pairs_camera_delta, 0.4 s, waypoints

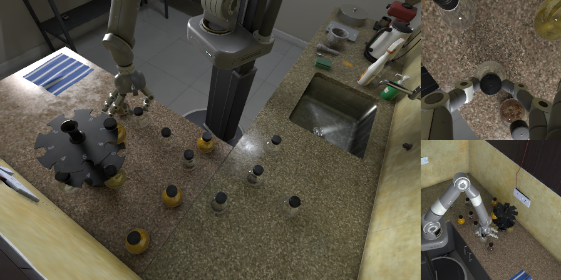R -306 -132 931, -2 69 73, -92 27 -28, 37, tips 0 -31 176, 30 121 160, 0 29 179, -30 125 157. Camera 840, 10 -54 -83

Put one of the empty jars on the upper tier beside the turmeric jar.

position x=+0 y=-10 z=-17 rotation rx=-0.1 ry=+0.3 rz=+0.4 grip=-18 thumb thumb_x=+0 thumb_y=+14 thumb_z=-4 index index_x=+0 index_y=-4 index_z=+3 middle middle_x=+0 middle_y=-24 middle_z=-8 ring ring_x=+0 ring_y=-7 ring_z=+6
